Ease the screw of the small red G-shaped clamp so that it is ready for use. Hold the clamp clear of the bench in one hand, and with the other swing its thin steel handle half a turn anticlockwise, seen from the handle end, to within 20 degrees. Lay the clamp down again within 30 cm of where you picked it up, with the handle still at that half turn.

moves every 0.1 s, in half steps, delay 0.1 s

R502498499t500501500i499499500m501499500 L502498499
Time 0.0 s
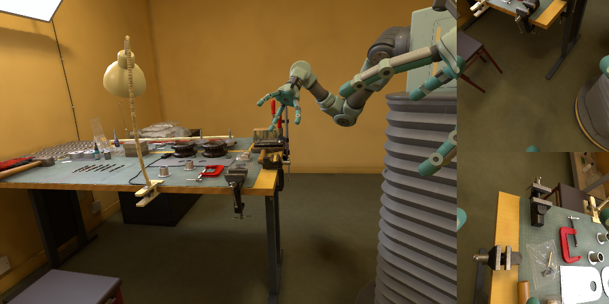C514 R543531489447565445422488561142t500418647i570541647m430541647e626539534 L561514343464563569573473563142t500582647i571459647m429459647e645505286

Rt500502500i495497501m505497501
Rt500513504i482489506m518489506
R503496501t500514504i482489505m518489505
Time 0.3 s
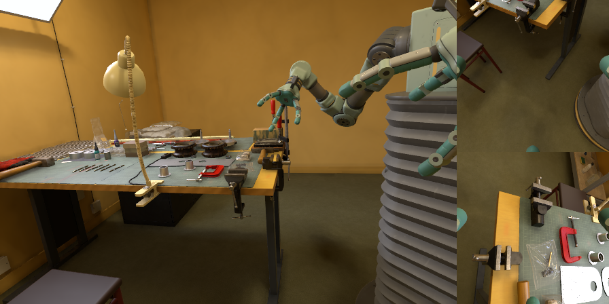C514 R543531489447565445422488561141t500420647i568539647m432539647e626539534 L561514343464563569573473563142t500582647i571459647m429459647e644505286

Rt500512503i481489504m519489504
Rt500508501i481490502m519490502
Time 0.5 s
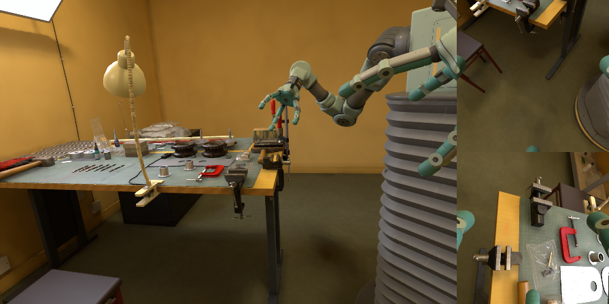C514 R543531489447565445422488561114t500431650i555531652m445531652e626539534 L561514343464563569573473563142t500582647i571459647m429459647e644505286

Rt500506500i481490500m519490500
Rt500507500i481490499m519490499
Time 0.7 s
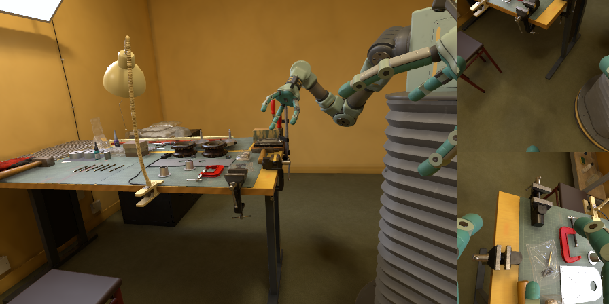C514 R543531489447565445422488561095t500435651i544526653m456526653e626539534 L561514343464563569573473563142t500582647i571459647m429459647e644505286

Rt500507499i482490498m518490498
Rt500509499i485491498m515491498
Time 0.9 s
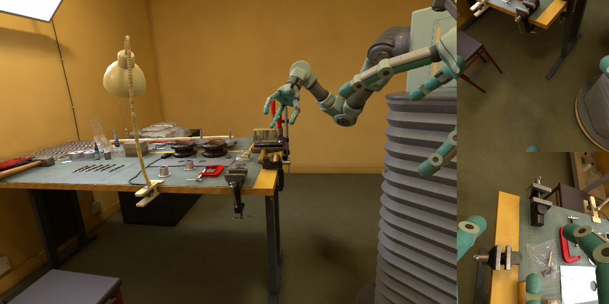C514 R543531489447565445422488561071t500441651i530518652m470518652e626539534 L561514343464563569573473563142t500582647i571459647m429459647e644505286

Rt500510498i486492498m514492498
Rt500511497i487492497m513492497
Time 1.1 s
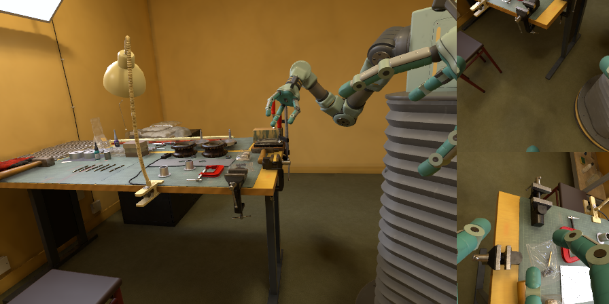C514 R543531489447565445422488561054t500447650i522513651m478513651e626538534 L561514343464563569573473563142t500582647i571459647m429459647e644505286

Rt500510497i487492497m513492497
Ri489493497m511493497
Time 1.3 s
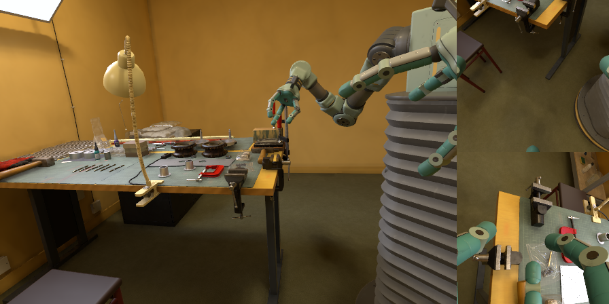C514 R543531489447565445422488561037t500454647i514508649m486508649e626538534 L561514343464563569573473563142t500582647i571459647m429459647e645505286

hold
hold
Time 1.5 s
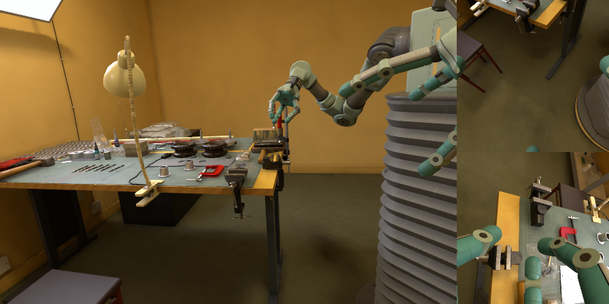C514 R543531489447565445422488561026t500456647i509505647m491505647e626538534 L561514343464563569573473563142t500582647i571459647m429459647e645505286

R504496498
R506494498
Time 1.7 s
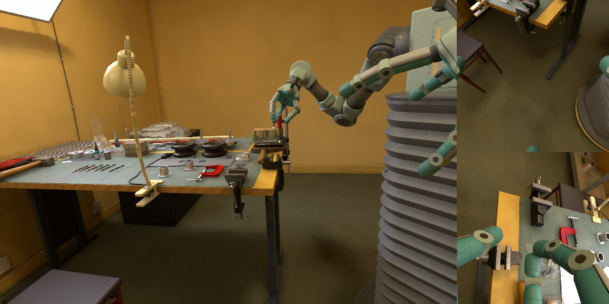C514 R543531489447565445422488561025t500457647i508504647m492504647e626538534 L561514343464563569573473563142t500582647i571459647m429459647e645505286

hold
hold
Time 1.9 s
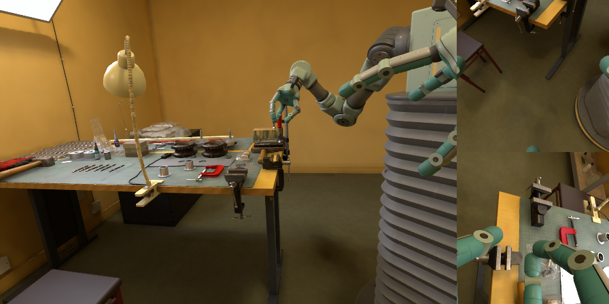C514 R543531489447565445422488561025t500457647i508504647m492504647e626538534 L561514343464563569573473563142t500582647i571459647m429459647e645505286

hold
Lt500499500i499501500m501501500
R496500502497502497500 L503496501t500491500i492505500m508505500
R490502502490504491500 L502496504502500499500t500488500i490506500m510506500
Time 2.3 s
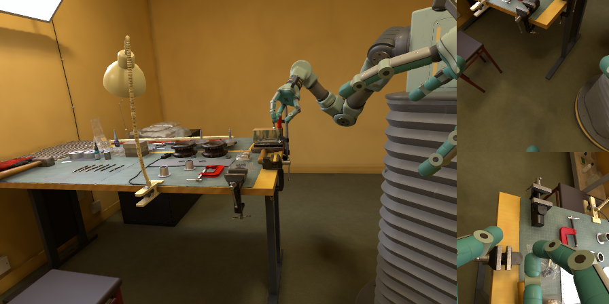C514 R543531489448565445422489561024t500457647i508504647m492504647e626538534 L561514343464563569573473563142t500579647i569461647m431461647e645505286

R479504502482508484500 L501498506504498498500t500489500i490505500m510505500
R475504502476510475500 L499498507505498496500t500492500i490505500m509505500
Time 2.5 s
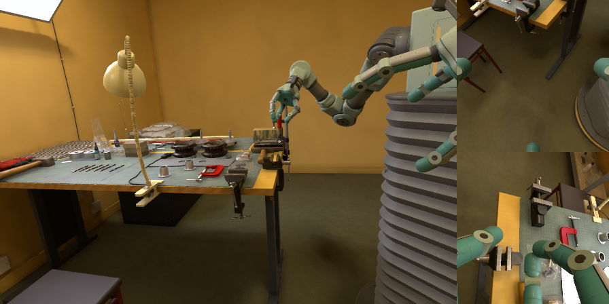C514 R542531489448564444422492562024t500457647i508504647m492504647e624539534 L561514344464563569573473563128t500572647i562464647m438464647e644505286

R468506503474512470500 L497498508507496495500t500494500i490505500m510505500
R467506503472514466500 L495498509507496495500t500495500i490506500m510506500
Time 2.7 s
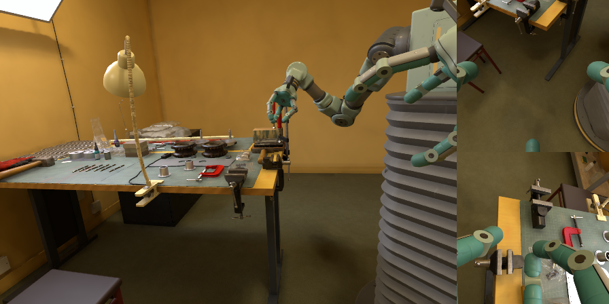C514 R540532489451564440424503565024t500457647i508504647m492504647e621538534 L561514344465562570572471563117t500567647i557467647m443467647e644505286

R466506502472516464500 L495498509508496494500t500495500i491506500m509506500
R464504502473516464500e450496495 L498498510507496495500t500493500i490506500m510506500
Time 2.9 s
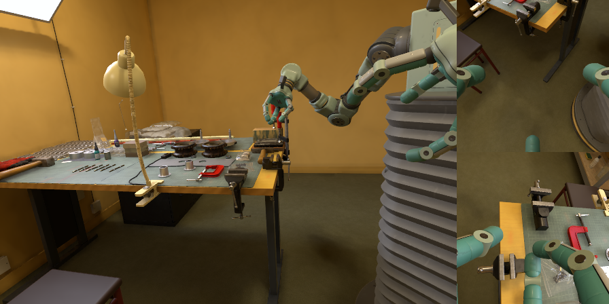C514 R536533490457564436429519568024t500457647i508504647m492504647e617537534 L560514345465561571571468563103t500563647i550471647m450471647e643506287

R463504501475516463500 L497498508506496493500t500492500i490506500m510506500
R463504501477516462500 L498498510506496493500t500492500i490506500m510506500
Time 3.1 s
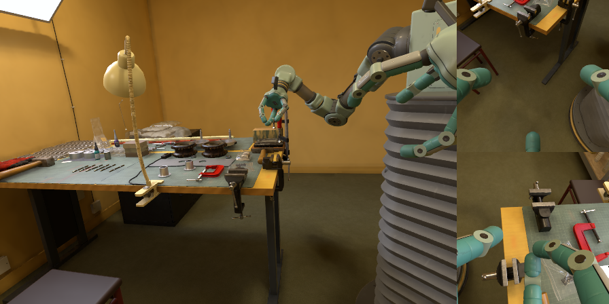C514 R533534490461563433435532569024t500457647i508504647m492504647e613537534 L559514346465560572569465563090t500558647i544475647m456475647e643506287

R463504501478518459500 L497498508507498495500t500492500i490506500m510506500
R464504502480518459500 L498498510508498494500t500491500i490506500m511506500
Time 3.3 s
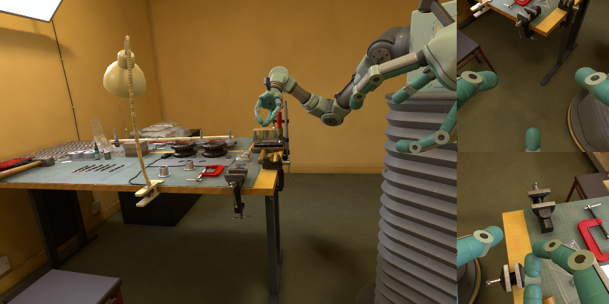C514 R529534490465563431443544569024t500457647i508504647m492504647e609536534 L559514347466560572568463563078t500554647i538478647m462478647e642506288

R464504502483518460500 L497498508507496495500t500491500i489506500m511506500
R463504501486518458500 L497498508507496495500t500489500i495503500m505503500
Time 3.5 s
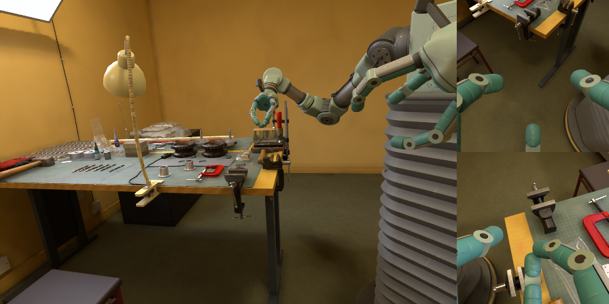C514 R527535490468563429450552569024t500457647i508504647m492504647e605534534 L558514348466559573567461563069t500549647i534481647m466481647e641507288

R463504501488520457500 L497498508507496495500t500488500i495503500m505503500
R461504501488520457500 L497498508507496495500t500488500
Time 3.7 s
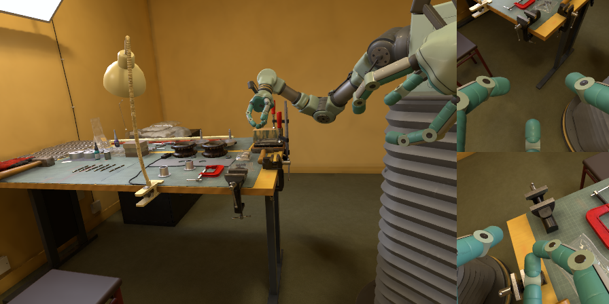C514 R523536490473564428464562569024t500457647i508504647m492504647e600531534 L558514349466558574565458563056t500541647i529483647m470483647e641507288

R463506501491522458500 L497498508507496495500t500497499i494503498m506503498
R463506501493522459500 L497498508507496495500t500489496i483510493m517510493
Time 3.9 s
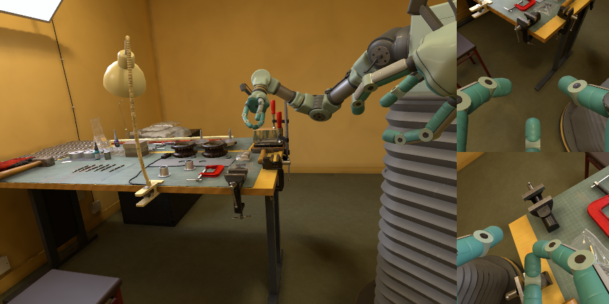C514 R519536490477565427476569569024t500457647i508504647m492504647e596529534 L557514349466557575564456563049t500535647i527484647m473485647e640508289

R463506501495522459500e447472494 L497498508508496494500t500496499i496502499m504502499
R463506501497524458500e447472492 L497498508508498494500t500488497i490506496m510506496
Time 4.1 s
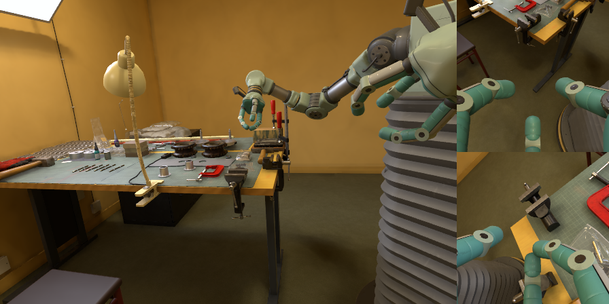C514 R517537490480566428486571569024t500457647i508504647m492504647e592526534 L557514350466557575563454563034t500531645i519489644m481489644e640509289

R465506500497524458500 L497498508508498494500t500501502i509495503m491495503
R466506502500526459500 L498496510507498495500m492495503
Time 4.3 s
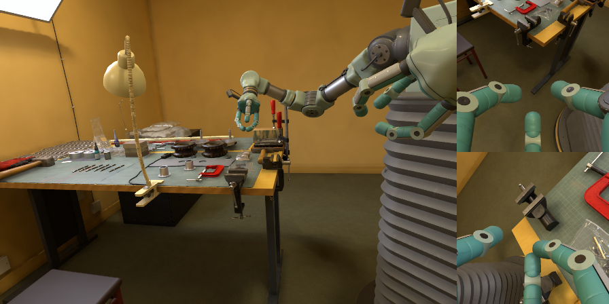C514 R513538490484568428504573568024t500457647i508504647m492504647e588524533 L556514351467555577561451562029t500526644i518490643m482490643e639509290

R468508501502526460500 L498496510507496495500
R468508501503528462500 L499496507507496495500
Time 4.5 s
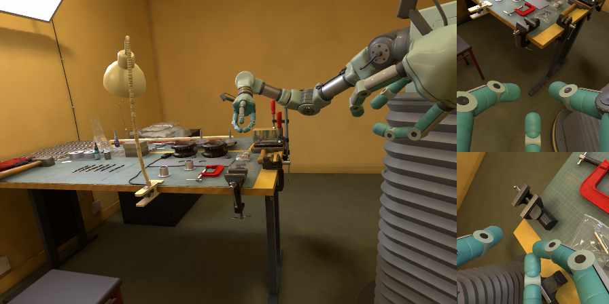C514 R510539490487570429518572567024t500457647i508504647m492504647e584521533 L556514352467554577560449561043t500530646i525485646m475485646e638510290

R470510500506528463500 L499498507507496495500
R470510500506530463500 L499498507506496493500
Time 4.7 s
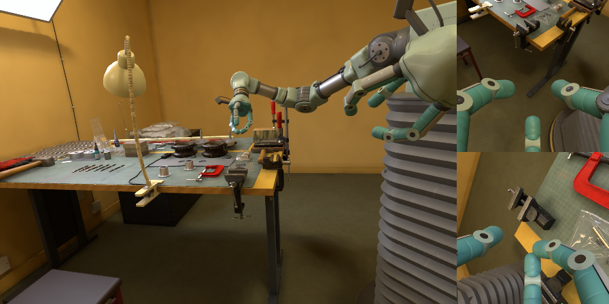C514 R508540490489571431528569567024t500457647i508504647m492504647e581518532 L555514352467553578559447561045t500531647i526485646m474485647e638510291

R471512499506532465500 L497498508506496493500
R471512499506532465500 L497498508507496495500
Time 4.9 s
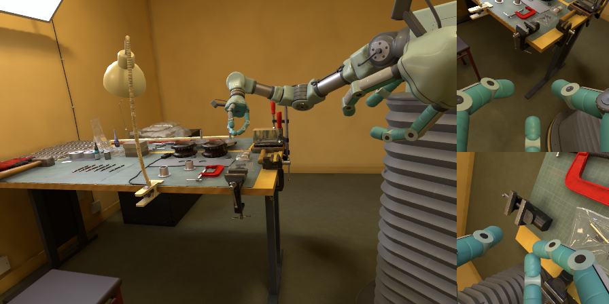C514 R505541490492574433541564565024t500457647i508504647m492504647e577516531 L555514353467553578557445561045t500531647i526485646m474485647e637511291

R474514500509532466500e462486477 L497498508507496495500
R476514500509534466500 L498498510507496495500
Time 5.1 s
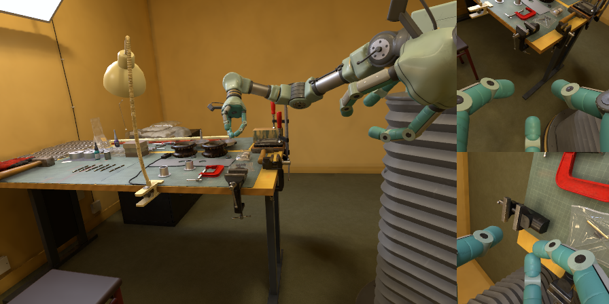C514 R502543491494576436557556561024t500457647i508504647m492504647e574514530 L554514354467551579555442560045t500531647i526485646m474485647e637511292

R478514499510534467500 L497498508507496495500
R478516499511536469500 L497498508507496495500
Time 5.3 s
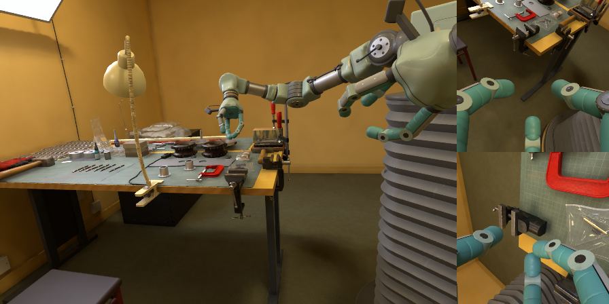C514 R500544491495578438565550557024t500457647i508504647m492504647e571514528 L554514354467551580553441560045t500531647i526485646m474485647e636512292

R478518501511536471500 L499498507507498495500
R480518500511538471500 L499498509508498494500
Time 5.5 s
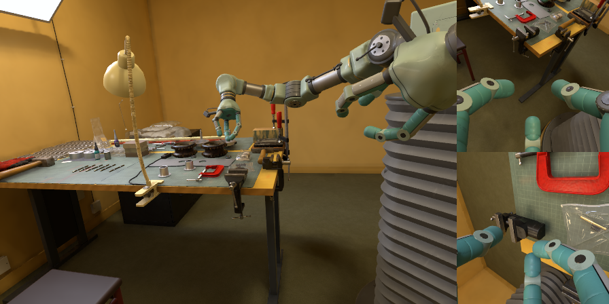C514 R497546491496581442577539550024t500457647i508504647m492504647e569513526 L553514355467550580551438559045t500531647i526485646m474485647e636512292

R482520499512538473500 L499498509508498494500
R484522498512538473500 L497498508508496494500
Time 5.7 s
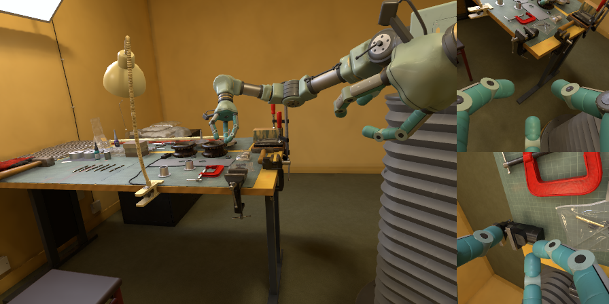C514 R495549491497583445586531542024t500457647i508504647m492504647e567513524 L553514356467548581550436558045t500531647i526485646m474485647e636513293

R484522498513538475500 L497498508507496495500
R486524497511540476500 L497498508506496493500
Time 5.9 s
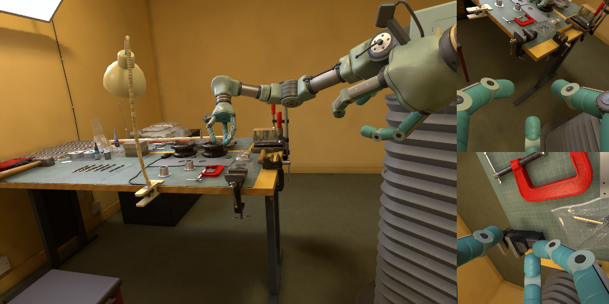C514 R494550491497585447590525535024t500457647i508504647m492504647e565513522 L553514357467547582549434557045t500531647i526485646m474485647e635514294

R488524497512540477500 L497498508507496495500
R488526498512542477500 L497496508507496495500
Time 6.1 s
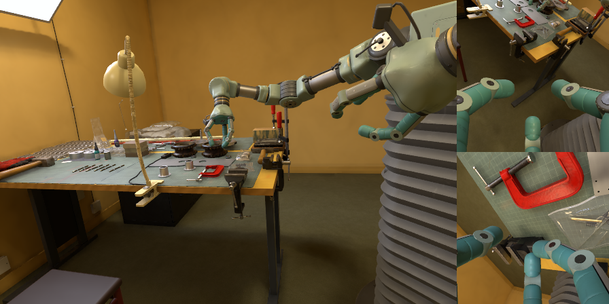C514 R493553491498587451595517525024t500457647i508504647m492504647e564513521 L552514357467546582547432557045t500531647i526485646m474485647e635514294

R491528499513542479500 L497498508507496495500
R491528499513542479500 L499496507507496495500
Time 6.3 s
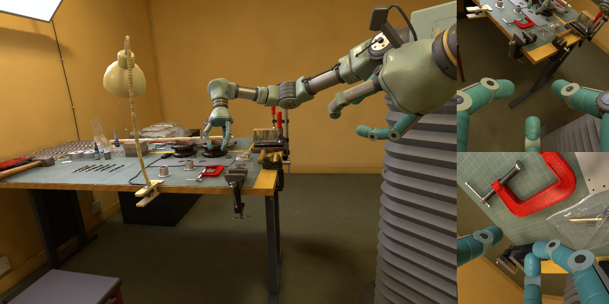C514 R491555491498589454599509513024t500457647i508504647m492504647e562514519 L552514358467545583545430556045t500531647i526485646m474485647e634515295

R493528499512540482500 L499498507507496495500
R495524498511536484500e488506483 L499498507505498496500
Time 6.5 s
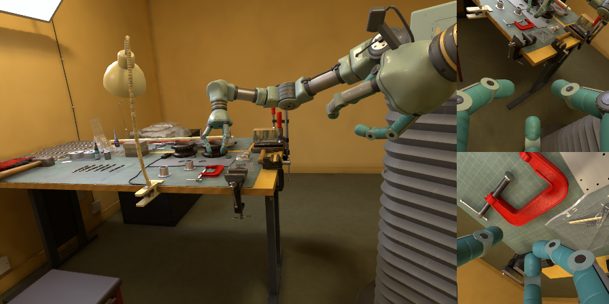C514 R490559491498591458600502498024t500457647i508504647m492504647e562515518 L551514359467544583543428555045t500531647i526485646m474485647e634515295

R497520497508528488500e491500489 L501498506505498496500
R499514498506520493500e493498494 L502498504
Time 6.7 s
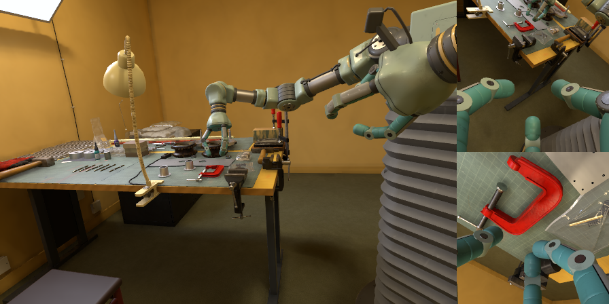C514 R490561491498592461599498489024t500457647i508504647m492504647e561515517 L551514360467543584541427554045t500531647i526485646m474485647e634516295

hold
R502500499502504499500
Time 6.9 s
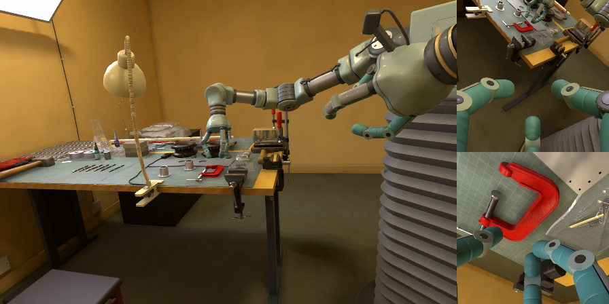C514 R489562491498593462599496484024t500457647i508504647m492504647e561515517 L551514360467543584541426554045t500531647i526485646m474485647e634516296

hold
hold
